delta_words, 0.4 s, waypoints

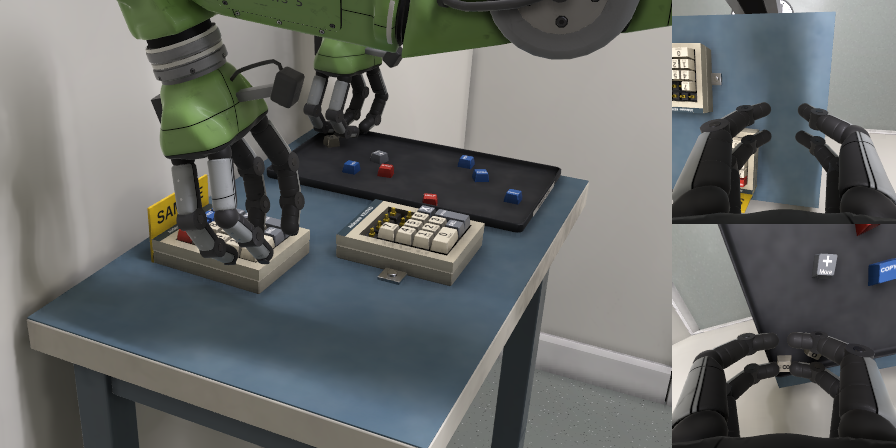R 27 441 1176, 3 100 -2, -63 0 -78, 8, tips 18 -12 130, 18 11 131, -18 13 131, -18 -13 131. L -59 350 685, 32 95 -4, -42 11 -90, 30, tips 18 23 146, 18 -23 147, -18 -23 147, -18 23 147. Base. Camera 452, 1 44 90, 100 -2 0

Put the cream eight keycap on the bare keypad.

R down 1 tipaway 0 close 5t500501498i500496498m500494497r500506497 L left 1 close 1t500500500i500500500m500500500r500500500 B500500500
